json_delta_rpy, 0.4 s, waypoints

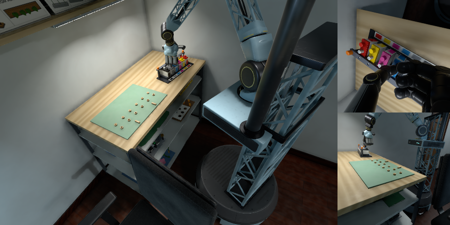R 750 -60 938, 21 -30 -93, -53 77 -37, 0, tips 0 0 175, 30 14 133, 0 15 132, -30 14 133. Base. Camera -237 684 1606, 60 -38 -70, -61 -79 -9

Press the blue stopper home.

{"arm": {"position": {"x": 4.5, "y": -23.4, "z": 10.5}, "rotation": {"roll": 0.3, "pitch": 0.4, "yaw": 0.0}, "thumb": {"thumb_x": 0.0, "thumb_y": 0.9, "thumb_z": 0.5}, "index": {"index_x": 0.0, "index_y": 0.1, "index_z": 0.3}, "middle": {"middle_x": 0.0, "middle_y": -0.1, "middle_z": -0.2}, "ring": {"ring_x": 0.0, "ring_y": 0.6, "ring_z": 0.4}}, "base": {"forward": 0.1, "left": 0.0, "turn_left": 0.0}}
